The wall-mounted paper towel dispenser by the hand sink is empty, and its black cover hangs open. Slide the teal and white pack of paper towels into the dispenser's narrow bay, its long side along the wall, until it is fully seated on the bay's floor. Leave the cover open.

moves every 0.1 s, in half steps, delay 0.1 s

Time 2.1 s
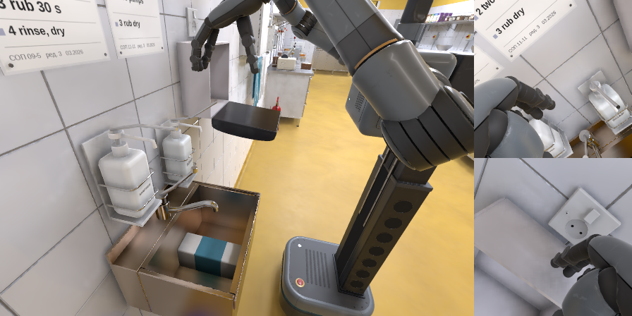C531 R495507473501600500403501525096t517487622i529606624m506607625r482607621e577496522 L498519373499600500597501474096t517513622i529394623m506393625r482393621e567530315

hold
R505496509 L501508498500496500500
R511490525 L500520497500490500500
R517484542 L499534494501482498500
R523478557 L498548493500476497500
R528474567 L499558492500470497500
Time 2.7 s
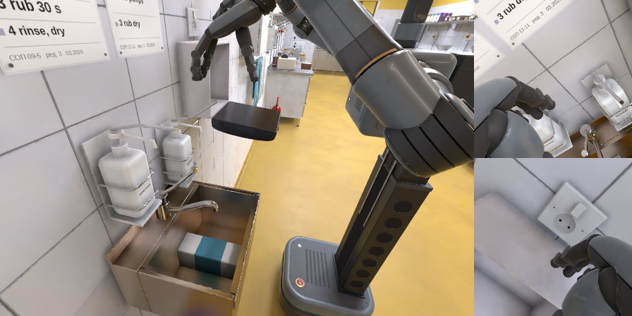C531 R499504481501600500403501525096t517487622i529606624m506607625r482607621e582496528 L497526372500600501599500487096t517513622i529394623m506393625r482393621e570533314

R530470571 L498566490500466497500
R528470573 L499570489501464498500
R527470571 L502570491503464497500
R526472568 L504572493501464496500
R525474564 L505574494500462497500
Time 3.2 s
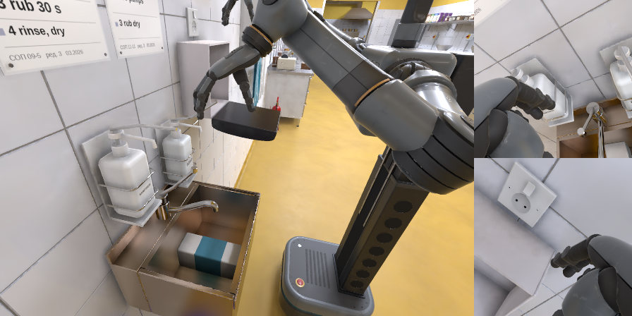C531 R507496501501600500403501525096t517487622i529606624m506607625r482607621e592496536 L497545370503600503598497521096t517513622i529394623m506393625r482393621e574538312

R521480556 L508576499500464497500
R517484542 L512576502503464497500
R511490525 L513578506503464497500
L516582508503464497500
L518588512504464498500
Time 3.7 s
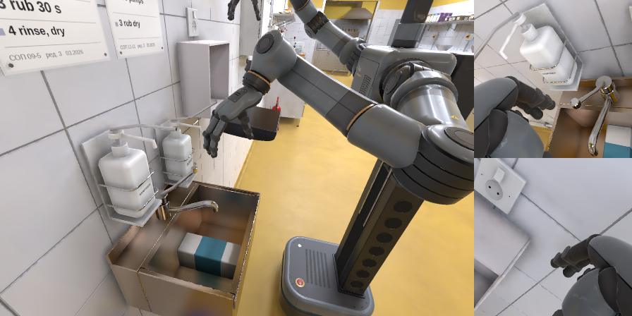C531 R511492511501600500403501525096t517487622i529606624m506607625r482607621e596496540 L500567371504600506584493554096t517513622i529394623m506393625r482393621e575543312

R498500499 L523596519503464500500
L528598526503466503500
L529598531502470504500e496542515
L529600531501474506500
L526600532500478510500
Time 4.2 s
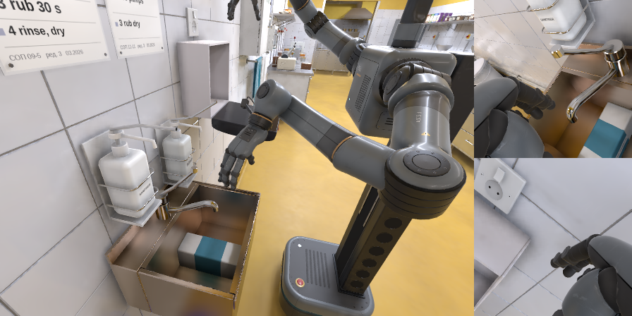C531 R510492511501600500403501525096t517487622i529606624m506607625r482607621e596496539 L507594378499600509564494576096t517513622i529394623m506393625r482393621e574555316

L520602527498482512500
L511602522495484512500
L500600513493488512500
L487592503493490512500e497534526
L479586493494492508500e494526523
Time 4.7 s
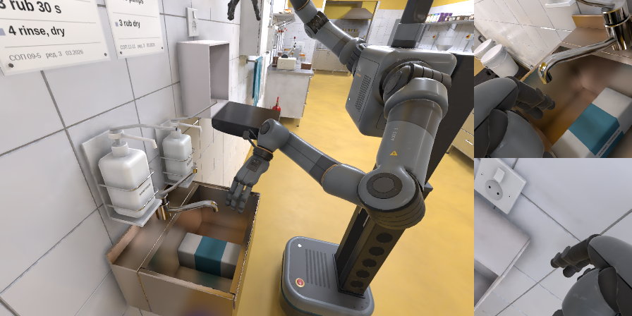C531 R510492511501600500403501525096t517487622i529606623m506607625r482607621e596496539 L508622382487599503553504585096t517513622i529394623m506393625r482393621e574569324

L472580487493494505500e492524525
L466578485495492503500e490526531
L463576485494488501500e485528537
L462574484494486498500e481526542
L455570479497482495500
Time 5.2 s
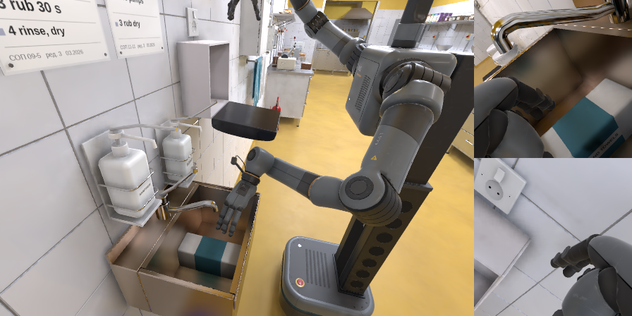C531 R510492511501600500403501525096t517487622i529606623m506607625r482607621e596496539 L498644378486599496544510589096t517513622i529394623m506393625r482393621e570577334

L451558468500478490500
L451544459503478490500
L456528459505482491500
L465516464504486493500
L479506475501490496500
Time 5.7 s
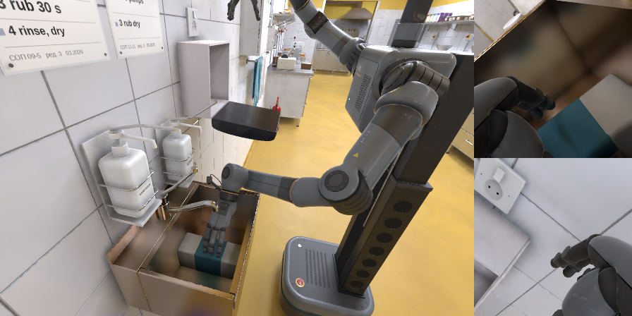C531 R510493511501600500403501525096t517487622i529606623m506607625r482607621e596496539 L486655369496600496528505596096t517513622i529394623m506393625r482393621e564579343

L492502491
hold
hold
L501502498
L499512492506500499500
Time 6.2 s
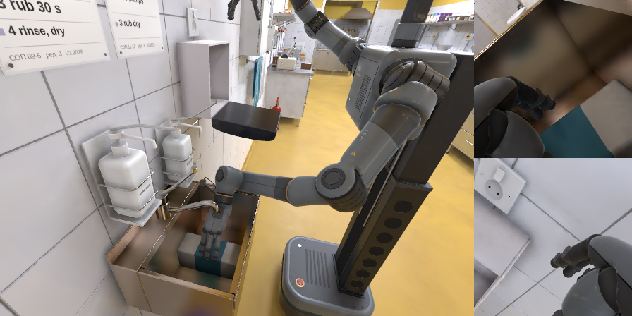C531 R510492511501600500403501525096t517487622i529606623m506607625r482607621e596496539 L485655367496600496526505596096t517513622i529394623m506393625r482393621e564579344

L496524486510500498500
L494530485513500497500
L496532489511502499500t500498501i500502501m500503500r500503500e500500497
L498530493t500496501i500504501m500505500r500505500
L498524496503500500500m500505500r500505500
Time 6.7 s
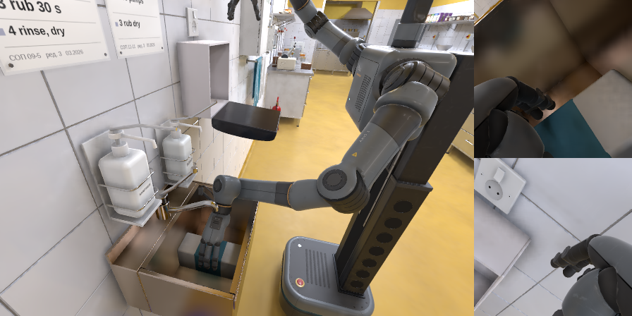C531 R510492511501600500403501525096t517487622i529606623m506607625r482607621e596496539 L484663364498600505527496596096t517511623i529396624m506396625r482396621e564580344

L501514498t500496501i499505501m500505500r500505500
L500506500t500494501i499506500m500505500r500505500
Lt500497501m500505500r500505500
Li500504499m500505500r500505500
Li500505500m500505500r500505500
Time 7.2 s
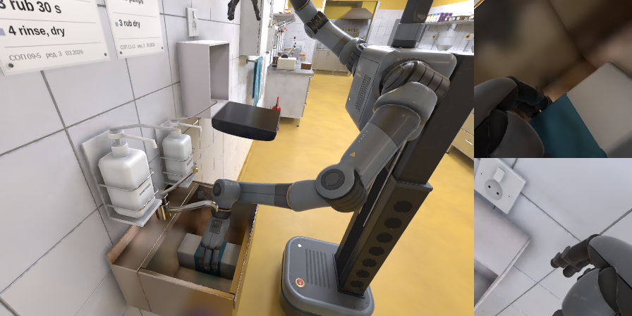C531 R510492511501600500403501525096t517487622i529606623m506607625r482607621e596496539 L484665364499600506527495596086t517507624i528405625m506403625r483404621e564580345

Li499506500m500505500r500505500
Li500502500m500505500r500505500
Lm500501500r501506500
Lt500488502i500506501m500502500r500501500
Lt500476503i499512501m500504500r500502500
Lt500470503i499516501m500507500r500504500
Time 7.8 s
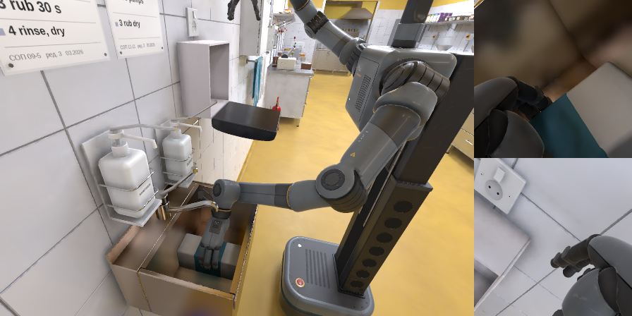C531 R510492511501600500403501525096t517487622i529606623m506607625r482607621e596496539 L484665364498600506527495596079t517503624i528408625m506407625r483408621e564580345

Lt500474502i499517500m500508500
L502500501t501477501i499518500m500510500r500506500
L502490510i499519500m500510499
L506476521503500500500
L508464535504500498500r500506500
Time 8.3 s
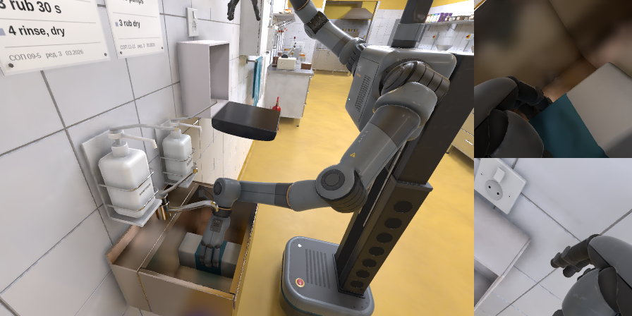C531 R510493510501600500403501525096t517487622i529606623m506607625r482607621e596496539 L484663367499600506527494596074t517499625i528408625m506408625r483409621e565580344

L512458546504500498500
L512456551506500499500
L512454549506500499500
L512452546504500498500e493492499
L510450542e490490500
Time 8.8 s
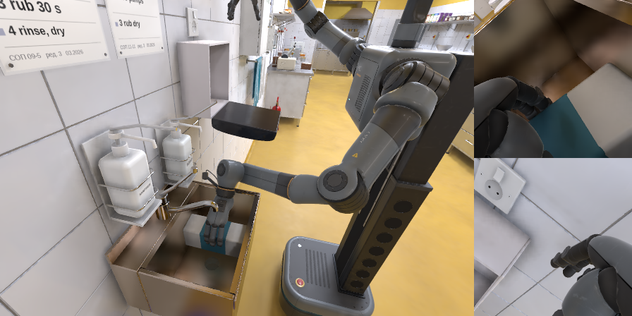C531 R510492511501600500403501525096t517487622i529606623m506607625r482607621e596496539 L488651380500599511527490596074t517499625i528409625m506408625r483409621e564579344

L508444538501500498500
L507440532
L507436526
L506436521
L504434517
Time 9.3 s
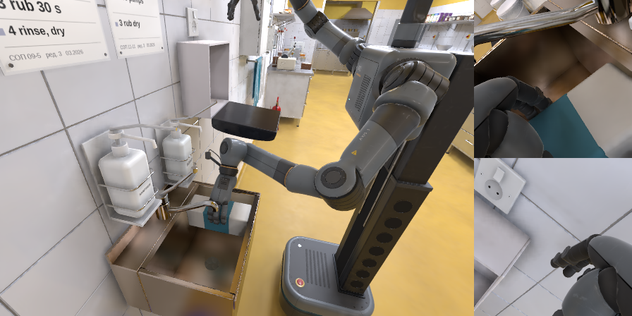C531 R510493511501600500403501525096t517487622i529606623m506607625r482607621e596496539 L490635388500599511527489596074t517499625i528409625m506408625r483409621e562578344

L503434513499500502500e487486497
L500432510496500502500e484482497
L501432508494500501500e484484500
L501432506494500501500e474466491
L502432501494500501500e459428474
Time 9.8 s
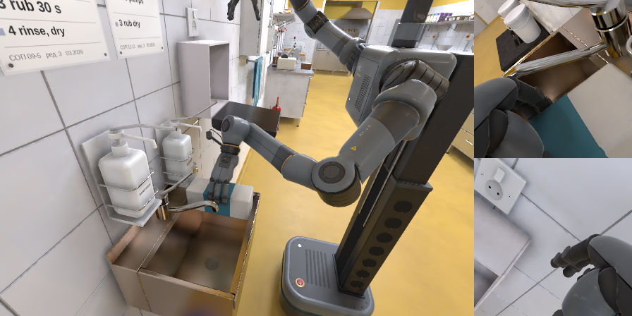C531 R510493511501600500403501525096t517487622i529606623m506607625r482607621e596496539 L491617390499600508527493596074t517499625i528409625m506408625r483409621e558572342

L509434495496500499500e458406463
L519436490497500497500e469404462
L536432485e483402458
L548428483e497402453
L554434485e506418461
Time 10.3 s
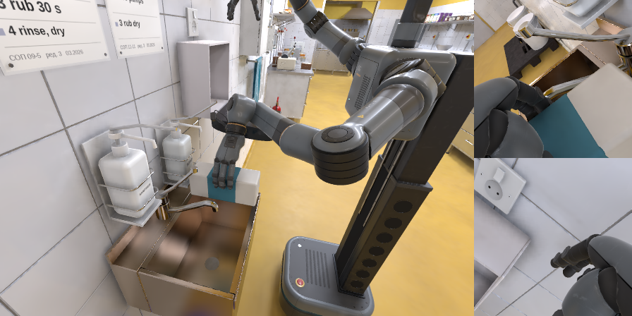C531 R510493511501600500403501525096t517487622i529606623m506607625r482607621e596496539 L498599388499600505527496596074t517499625i528409625m506408625r483409621e551546331

L553442489e510438472
L542456493501498498500e511452478
L529470496503498500500e509468486
L514484499e505484494
L504494501e500494500
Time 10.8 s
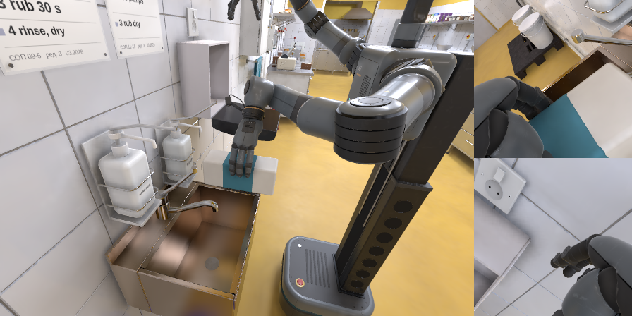C531 R510492511501600500403501525096t517487622i529606623m506607625r482607621e596495540 L507589386498600506527495596074t517499625i528409625m506408625r483409621e554535326

Le499500502
hold
L501498498500502500500
L499494494503506500500
L498490490504512501500
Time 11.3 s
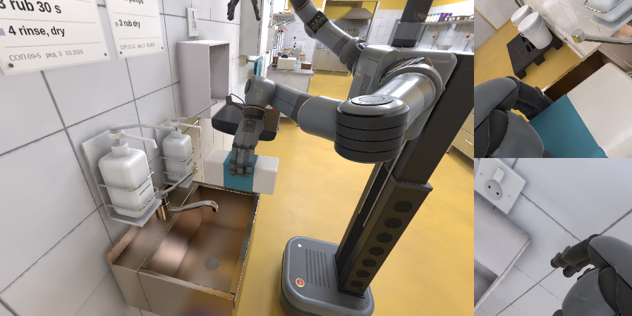C531 R510493511501600500403501525096t517487622i529606623m506607625r482607621e596495540 L507588386499600507529494596074t517499625i528409625m506408625r483409621e554534325

L497484485507518501500
L497480482507524501500
L495476478508530499500
L492472478510532498500
L492466481507534498500
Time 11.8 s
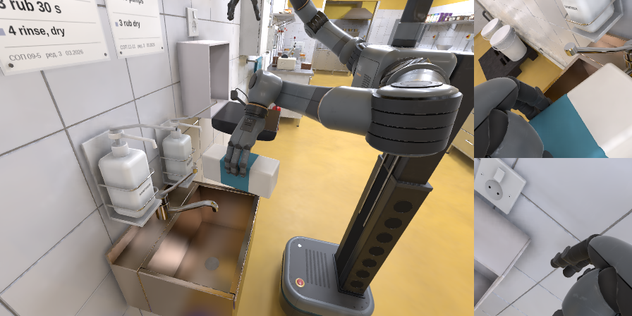C531 R510493510501600500403501525096t517487622i529606623m506607625r482607621e596495540 L506583381502599514551487585074t517499625i528409625m506408625r483409621e564525317

L494462482505534497500
L495456488502534494500
L496454492501534493500
L500450500499534492500
L504448508498534493500
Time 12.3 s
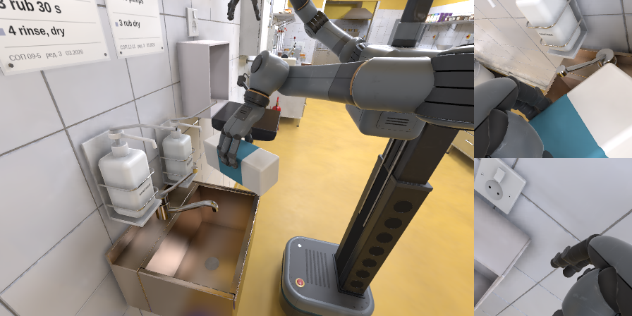C531 R510493511501600500403501525096t517487622i529606623m506607625r482607621e596495540 L505572378512598513575482564074t517499625i528409625m506408625r483409621e573514313

L507446516497534495500
L511444527496534492500
L515440538498534493500t501479501i499517500r500506501
L517438548498534496500
L521434559500534497500
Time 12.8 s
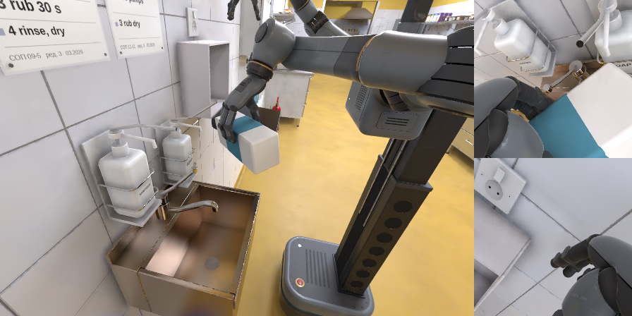C531 R510493511501600500403501525096t517487622i529606623m506607625r482607621e596495540 L509556386521598505591479537074t517499625i528409625m506408625r483409621e571512315

L521432569503534500500i499517500r500505500e466500519
L519436578506534505500
L517444586506532508500
L513458594507530511500
L509472599507528514500
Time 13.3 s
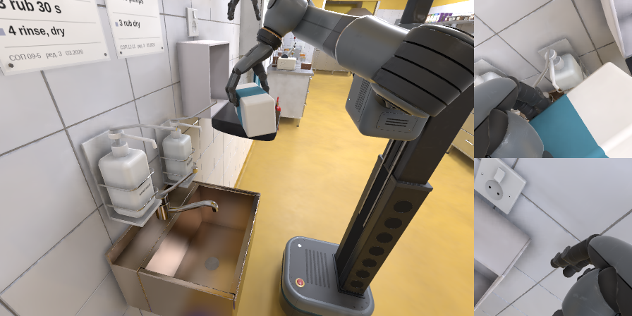C531 R510492510501600500403501525096t517487622i529606623m506607625r482607621e596496539 L514541408516599503598484506074t517499625i528409625m506408625r483409621e558514323

L508484603504526514500
L509494606503522513500
L506502606504520511500
L504508605504518508500e449508577
L499514602502516507500e455506582
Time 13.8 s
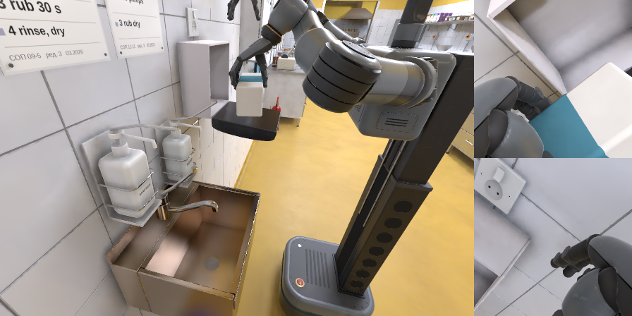C531 R510493511501600500403501525096t517487622i529606623m506607625r482607621e596496539 L515540437506600503599494484074t517499625i528409625m506409625r483409621e541519343

L491518602502514504500e461508585
L481522596500512503500e469508578
L471526585500510503500
L460526568502508501500
L454522550
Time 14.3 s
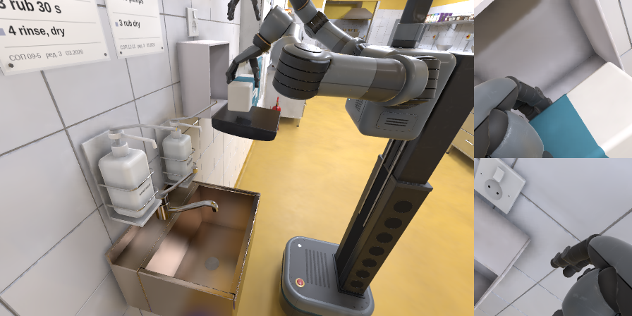C531 R510493511501600500403501525096t517487622i529606623m506607625r482607621e596496539 L509547462504600502596497473074t517499625i528409625m506409625r483409621e533521365

L456516531503502500500
L463512516
L478506505502500501500
hold
hold
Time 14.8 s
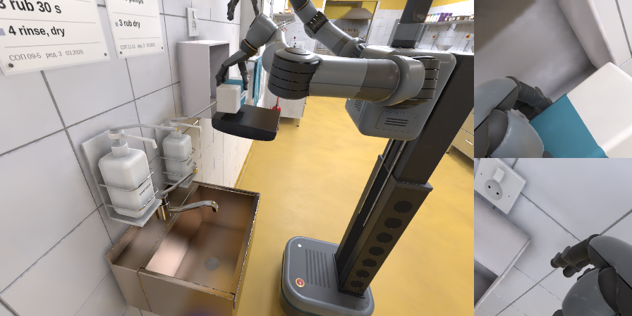C531 R510493511501600500403501525096t517487622i529606624m506607625r482607621e596496539 L502550467504600502596497472074t517499625i528409625m506409625r483409621e532523369

hold
hold
L485506503499500502500
L466512506
L458512510497500500500
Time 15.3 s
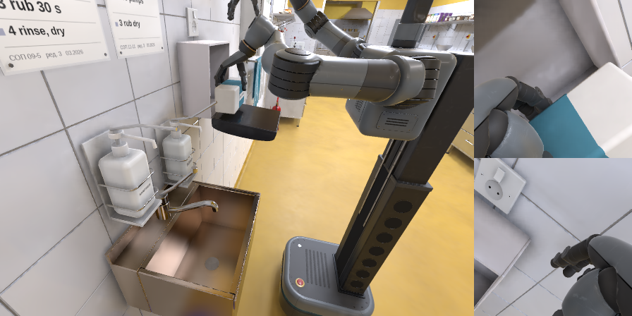C531 R510492511501600500403501525096t517487622i529606623m506607625r482607621e596496539 L498551468503600502596497472074t517499625i528409625m506409625r483409621e532523371

L454506512
L453502513t501480501i500517500m500508500r499505500
L455502510i500517500r499505500
L465506508i500517500r499505500e500496510
L478510505i500517500r499505500
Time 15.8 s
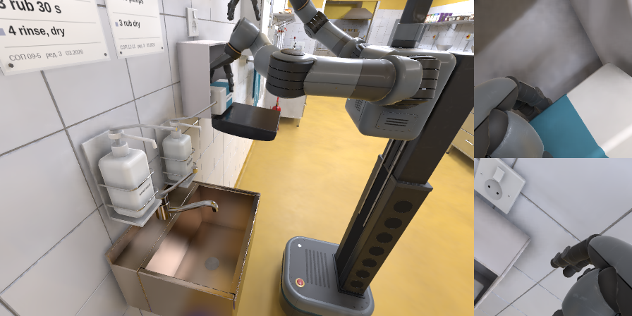C531 R510493511501600500403501525096t517487622i529606623m506607625r482607621e596496539 L486553471504600501596497472074t517500625i528409625m506409625r483409621e531523376

L490508502i500516500r499505500
Li500516500r499505500
Li500516500r499505500
Li500516500r499505500
Lt500485501i500512500m500506499r499504500
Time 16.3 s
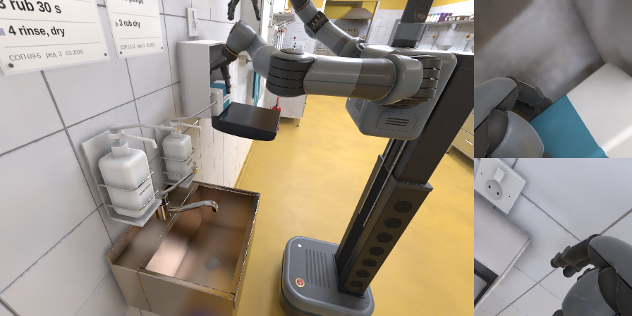C531 R510493511501600500403501525096t517487622i529606624m506607625r482607621e596496539 L485554471503600501596497472075t517500624i528409625m506409625r484409621e531524377

L498500499t500495501i500504500m500502500r500501500
L497500500t500501500i500499500m500499500r500499500
Li500498500m500498500r500498500
Lt500500501i500498500m500498500r500498500
Lt500500501i500498500m500498500r500498500
L500498500502500501500t500503499i501493500m500493500r499494500
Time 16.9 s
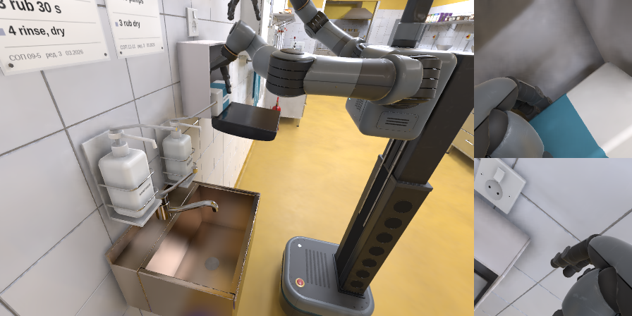C531 R510492511501600500403501525096t517487622i529606623m506607625r482607621e596496539 L485554471503600501596497472084t517506624i528405625m506405625r483406621e531524377

L503490500502500504500t501506498i501491499m500486499r499489500
L506478499502500510500t501508497i501491498m500487499r499490500
L511468499504500514500t500506499m500493500r499492500
L518466497506500515500m500499500
L528470494506500515500i500499500
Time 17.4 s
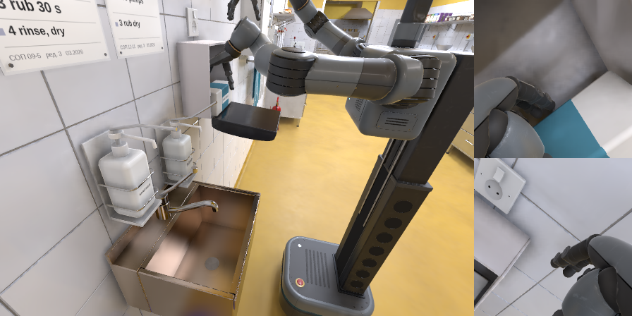C531 R510493511501600500403501525096t517487622i529606623m506607625r482607621e596496539 L487548471493600505596508472096t517514622i529394623m506392625r482393621e532522374

L540474492503500515500m500501500
L554482490504498514500
L565492487505498512500e503500474
L570502485502500510500e503500474
L570510485502500507500e504500483
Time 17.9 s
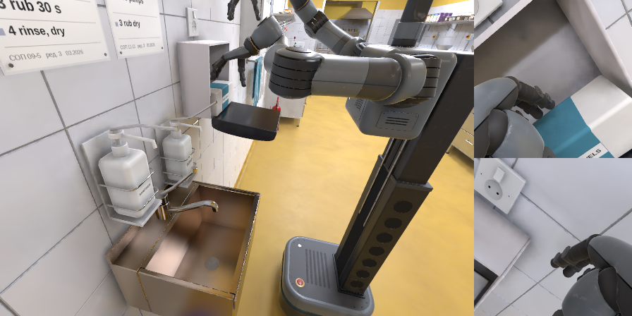C531 R510492511501600500403501525096t517487622i529606623m506607625r482607621e596495540 L501545468480598509594521474096t517513622i529394623m506392625r482393621e532522367

L563518487
L553524489502498501500
L546532491
L539536493500500497500
L524540496499500494500
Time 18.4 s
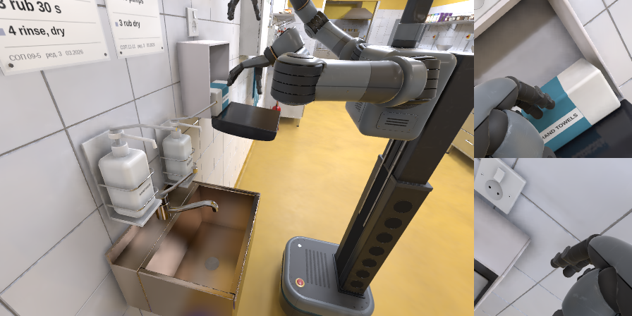C531 R510492511501600500403501525096t517487622i529606623m506607625r482607621e596496539 L515552465478597510594523475096t517513622i529394623m506393625r482393621e533526364

L510540498
L490534502500500497500
L476524507
L470514509
L468506507
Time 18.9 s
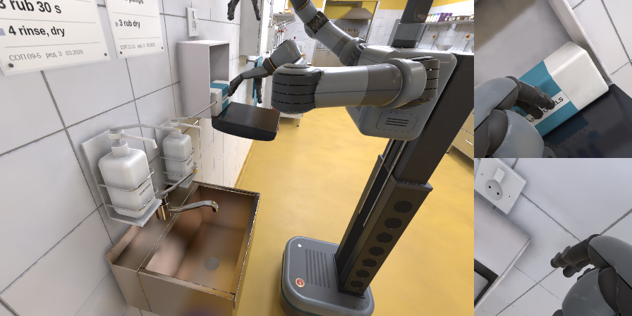C531 R510493511501600500403501525096t517487622i529606623m506607625r482607621e596496539 L512560466481598510595521475096t517513622i529394623m506393625r482393621e533530365

L471502507e500496500
L471500507e500492500
L469500506
L471502507
L474502507
